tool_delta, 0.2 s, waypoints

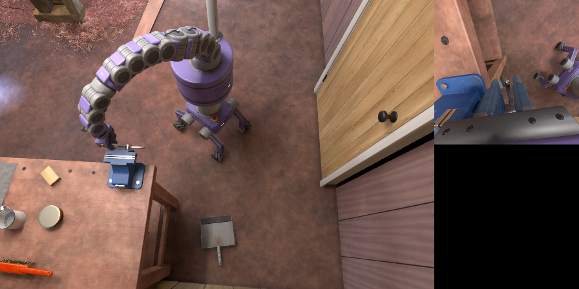R -556 1210 444, 0 100 -10, 6 10 99, 26. Base. Camera 2152, -4 94 34, 100 4 0

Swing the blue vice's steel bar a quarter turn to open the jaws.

R499501517500500500500 B500500500
